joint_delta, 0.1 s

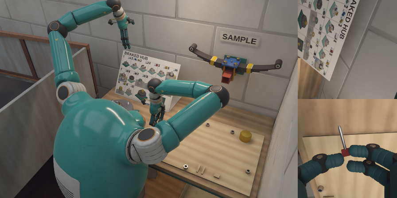R joints 104 40 -83 122 -83 79 -91, 306 -17 125, 1 -1 -100, 97 23 1, 4, tips 0 -13 129, 12 10 131, -12 6 129. L joints 149 80 -118 88 -72 80 57, 518 356 438, 48 10 -87, 76 44 47, 126, tips 0 86 138, 12 -85 140, -12 -86 139. Torso joints 485. Base. Camera -404 -648 1010, 57 55 -61, 67 -74 -4

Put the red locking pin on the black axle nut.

R528412515418523514491496t500503498i500496498m500500500 L499500500500500499500500t500500500i500501501m500500500
